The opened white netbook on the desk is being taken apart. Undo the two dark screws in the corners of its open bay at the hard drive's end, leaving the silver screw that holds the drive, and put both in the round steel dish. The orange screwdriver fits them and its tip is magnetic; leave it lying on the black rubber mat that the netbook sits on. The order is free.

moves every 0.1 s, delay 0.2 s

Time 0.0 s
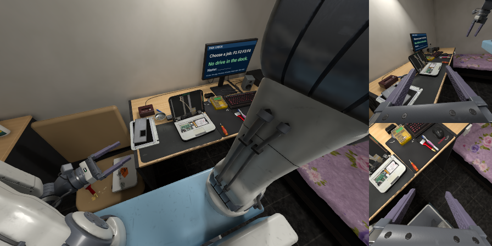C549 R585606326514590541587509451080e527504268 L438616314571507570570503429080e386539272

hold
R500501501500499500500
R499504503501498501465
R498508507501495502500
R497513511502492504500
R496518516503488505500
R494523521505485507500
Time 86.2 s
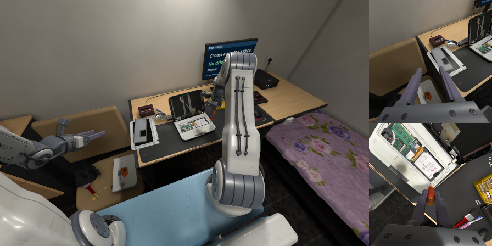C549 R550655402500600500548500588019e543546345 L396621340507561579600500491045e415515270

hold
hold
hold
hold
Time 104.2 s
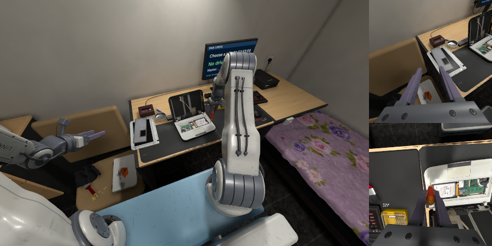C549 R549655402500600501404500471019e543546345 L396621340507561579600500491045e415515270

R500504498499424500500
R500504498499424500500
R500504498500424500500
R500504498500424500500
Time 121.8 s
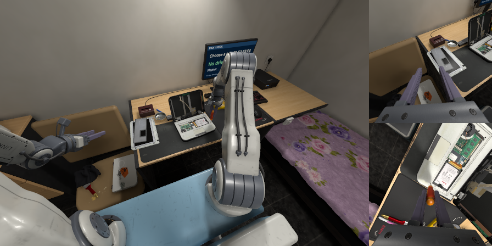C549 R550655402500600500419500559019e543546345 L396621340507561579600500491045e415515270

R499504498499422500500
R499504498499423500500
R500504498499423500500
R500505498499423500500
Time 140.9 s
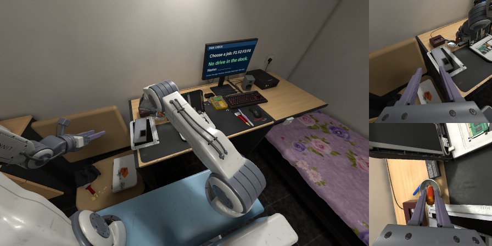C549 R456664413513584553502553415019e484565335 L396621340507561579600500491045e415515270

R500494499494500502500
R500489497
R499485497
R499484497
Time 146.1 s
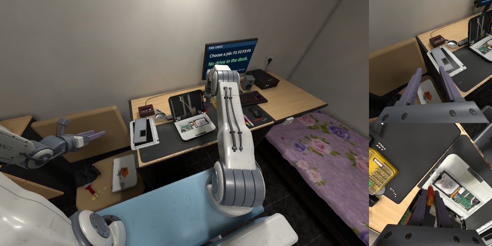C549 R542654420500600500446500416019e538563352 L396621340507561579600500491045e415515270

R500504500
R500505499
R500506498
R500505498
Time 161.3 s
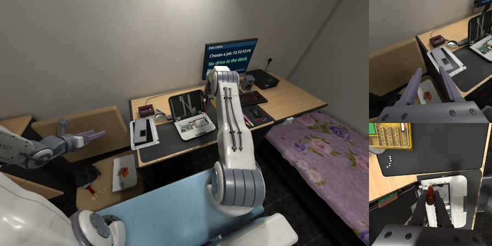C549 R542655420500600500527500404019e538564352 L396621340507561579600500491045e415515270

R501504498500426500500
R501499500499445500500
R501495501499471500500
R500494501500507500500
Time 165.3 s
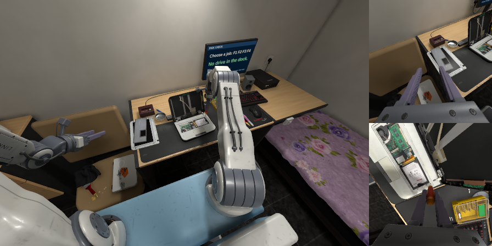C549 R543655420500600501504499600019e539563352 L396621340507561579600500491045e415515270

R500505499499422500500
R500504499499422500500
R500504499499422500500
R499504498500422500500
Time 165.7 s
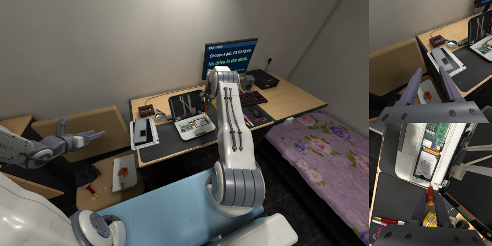C549 R543655421500600501431499572019e539564353 L396621340507561579600500491045e415515270

R499505498500422500500
R499504498500422500500
R499504498499422499500
R499504498499422499500
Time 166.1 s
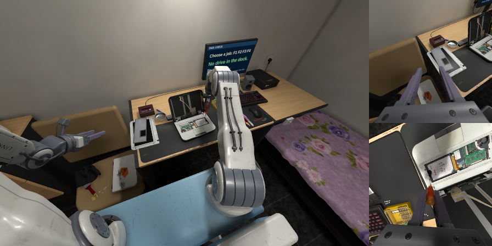C549 R542655421500600501400500499019e539563352 L396621340507561579600500491045e415515270

R499504498499422499500
R500505498499423500500
R500504498499423500500
R500504498499423500500
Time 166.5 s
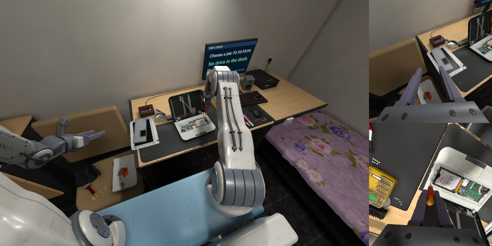C549 R542655421500600501433501426019e538563352 L396621340507561579600500491045e415515270

R500504498499422500500
R500504498499422500500
R500504498499422500500
R500504498500422500500
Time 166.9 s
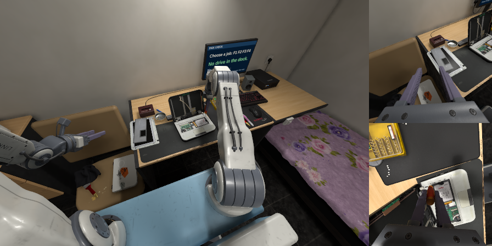C549 R542655420500600501517501401019e538563352 L396621340507561579600500491045e415515270

R500505498500422500500
R501504498500426500500
R501499499500445500500
R501495501499471500500
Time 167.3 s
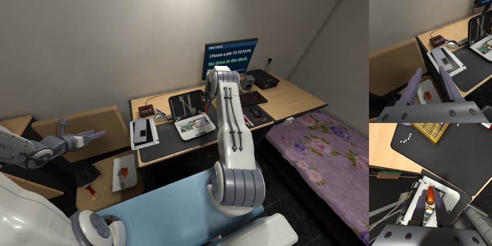C549 R542655420500600501577501437019e538563352 L396621340507561579600500491045e415515270

R500494501500508500500
R500494502500539500500
R500497501500560500500
R500499501500570500500
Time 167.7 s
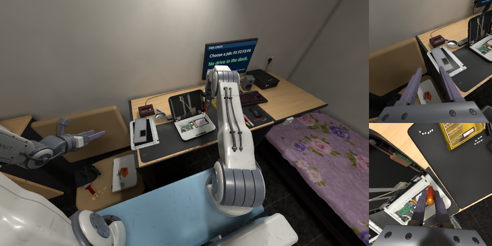C549 R542654420500600500588500453019e538563352 L396621340507561579600500491045e415515270

R500501500500574500500
R500501500500576500500
R500501500500576500500
R500501501499576500500
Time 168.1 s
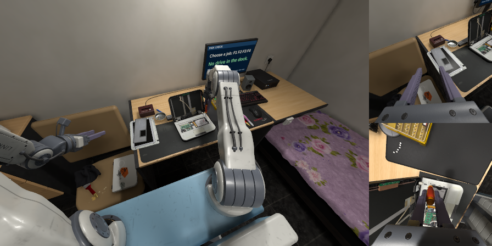C549 R542654420500600500541500409019e538563352 L396621340507561579600500491045e415515270

R500501501499576500500
R500501500499576500500
R500500500500577499500
R501500500500577499500
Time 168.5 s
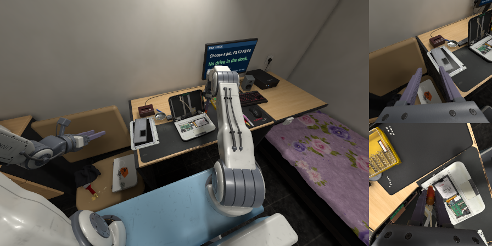C549 R542655421500600500453500412019e538564353 L396621340507561579600500491045e415515270

R501500500500576500500
R501499500500576500500
R501499500500576500500
R500499500500576500500
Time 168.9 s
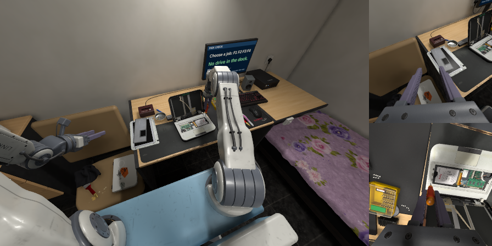C549 R542655421500600500407500464019e538564353 L396621340507561579600500491045e415515270

R500500500500576500500
R500500500500576500500
R500500500500577500500
R500500499500577499500
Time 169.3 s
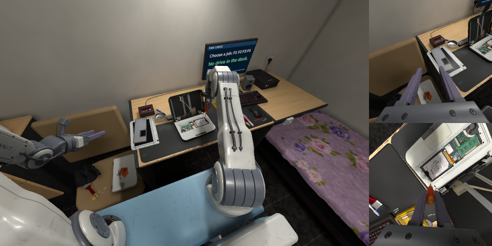C549 R543654421500600500410500543019e539564353 L396621340507561579600500491045e415515270

R500500499500576499500
R500500499500576500500
R500501499500576500500
R500502499500573500500
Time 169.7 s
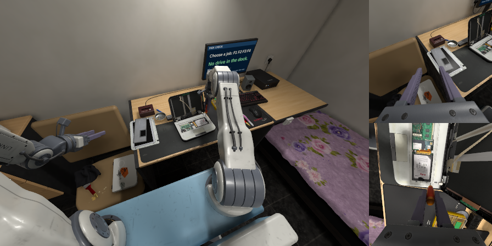C549 R543655420500600500479500598019e538564352 L396621340507561579600500491045e415515270

R500504499500554500500
R500507498
hold
hold
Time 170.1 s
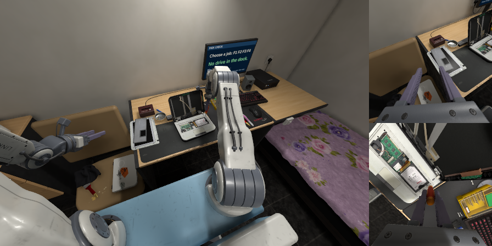C549 R543655420500600500539500592019e539564352 L396621340507561579600500491045e415515270

hold
hold
hold
hold
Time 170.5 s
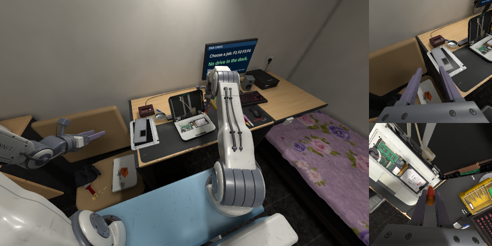C549 R543655420500600500546500589019e539563352 L396621340507561579600500491045e415515270

hold
R500501500
R500497500500503500500
R500497501500519500500
R500497500500534500500
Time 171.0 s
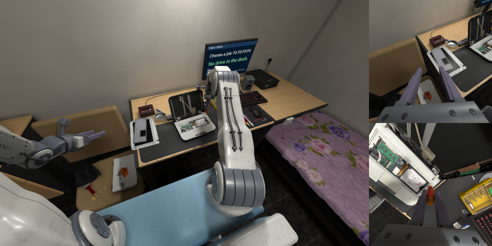C549 R543655420500600500546500589019e539563352 L396621340507561579600500491045e415515270

R500499501500534500500
R500501500
R500504499
R500506498
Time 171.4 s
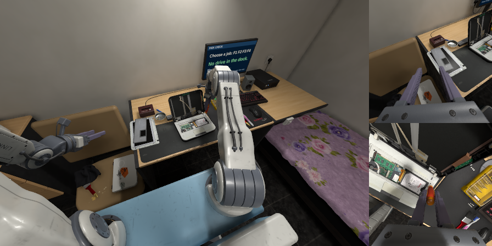C549 R543655420500600500567500574019e539563352 L396621340507561579600500491045e415515270

R500506498
hold
hold
hold
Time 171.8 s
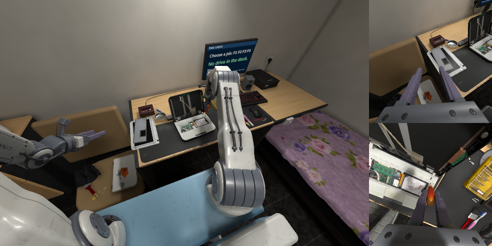C549 R543655420500600501573500568019e539563352 L396621340507561579600500491045e415515270

hold
R500501500
R500497500499502500500
R500497501499514500500
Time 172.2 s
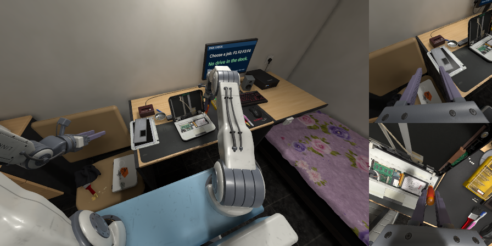C549 R543655420500600501573500568019e539563352 L396621340507561579600500491045e415515270

R499497501500526500500
R499499500500526500500
R500501500
R500504499
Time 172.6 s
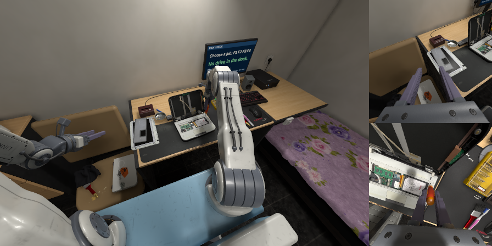C549 R543655420500600500580500560019e539564352 L396621340507561579600500491045e415515270

R500506498
R500506498
hold
hold
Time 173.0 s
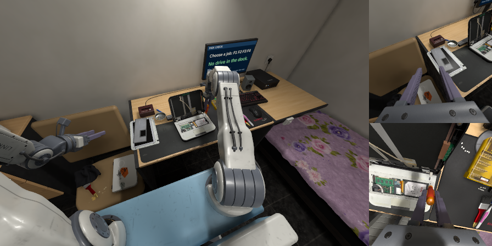C549 R543655420500600500588500547019e539564352 L396621340507561579600500491045e415515270

hold
hold
hold
R500505499499478500500
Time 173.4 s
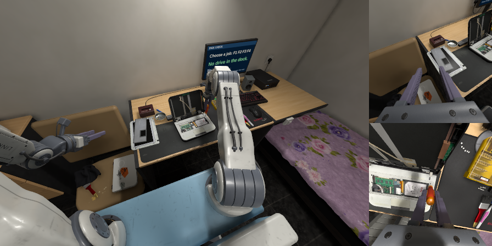C549 R543655420500600501588500547019e539563352 L396621340507561579600500491045e415515270

R500504499499456500500
R500504499500438500500
R500504499500430500500
R500504499500427500500
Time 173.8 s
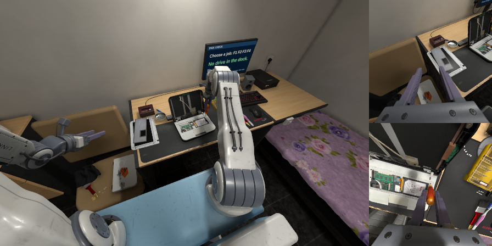C549 R543655420500600500574500567019e539564353 L396621340507561579600500491045e415515270

R500504499499426500500
R500504499499425500500
R500504499499425500500
R499504499499425500500
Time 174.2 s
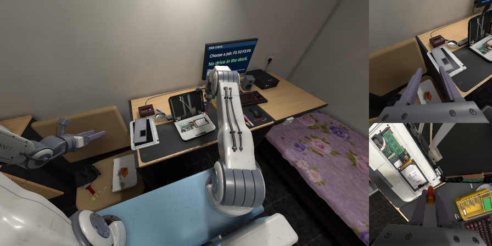C549 R543655420500600501518499598019e539563352 L396621340507561579600500491045e415515270

R499504499499426500500
R499504499499426500500
R499504499499426500500
R499504498499425500500
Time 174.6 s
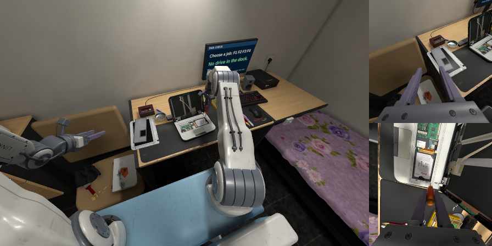C549 R543655421500600501443500582019e538563352 L396621340507561579600500491045e415515270

R499504498499425500500
R499504498499425500500
R499504498499426500500
R499504498499426500500
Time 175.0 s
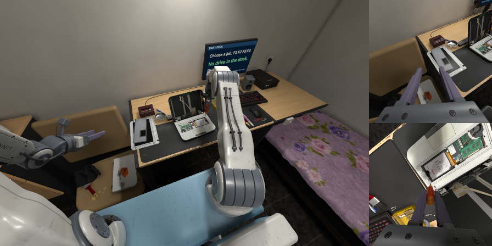C549 R542655421500600501402500518019e538563352 L396621340507561579600500491045e415515270

R500504498499426500500
R500504498499425500500
R500504498499425500500
R500504498499425500500
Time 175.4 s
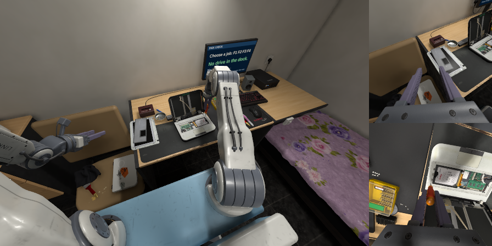C549 R542655421500600501418501443019e538563352 L396621340507561579600500491045e415515270

R500504498499426499500
R500504498499426499500
R500504498499425499500
R500504498499425500500
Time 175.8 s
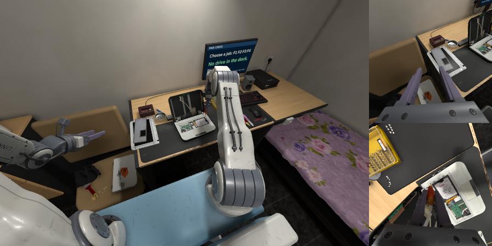C549 R542655420500600501482501402019e538563352 L396621340507561579600500491045e415515270

R501504498499425500500
R501504498500426500500
R501504498500429500500
R501499499500447500500
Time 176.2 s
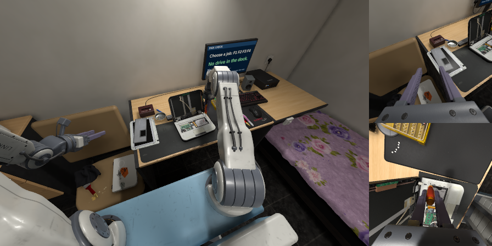C549 R542655420500600500557500418019e538564353 L396621340507561579600500491045e415515270

R501495501499472500500
R501494501499509500500
R500494502500540500500
R500497501500561500500
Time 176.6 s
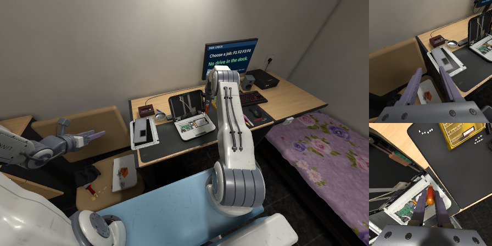C549 R542655420500600500594500466019e538563352 L396621340507561579600500491045e415515270

R500499501500570500500
R500501500500574500500
R500501500500576500500
R500501500500576500500
